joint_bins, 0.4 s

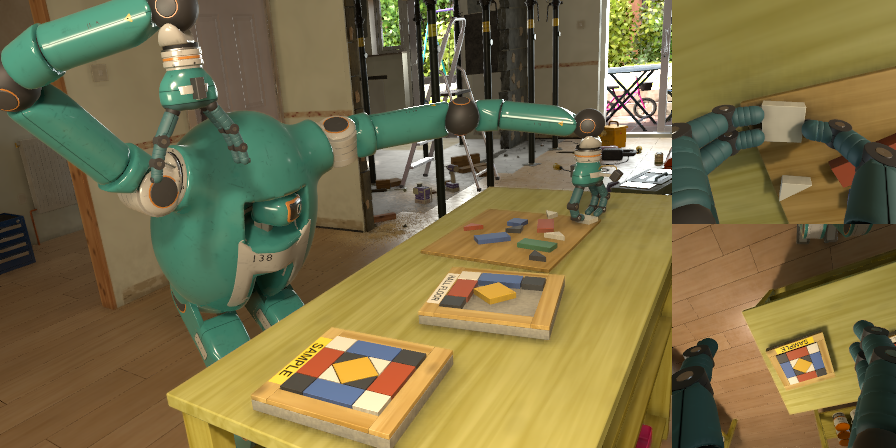R joints 27 135 40 107 141 -101 -42, 357 -257 326, 0 0 -100, 0 100 0, 126, tips 0 -75 146, 12 74 147, -12 74 147. L joints 96 89 -81 43 -71 81 -119, 521 659 16, 0 -1 -100, -8 -100 1, 32, tips 0 24 130, 12 -25 131, -12 -25 131. Torso joints 330. Base. Camera 1192 -651 468, -76 59 -28, 64 76 -10

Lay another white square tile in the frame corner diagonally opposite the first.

128 128 128 128 128 128 128 255 128 128 128 128 128 128 128 128 128 128 128 128 128 128 128 128 33 128 124 125 128 133 126 128 133 126 128 128 128 128
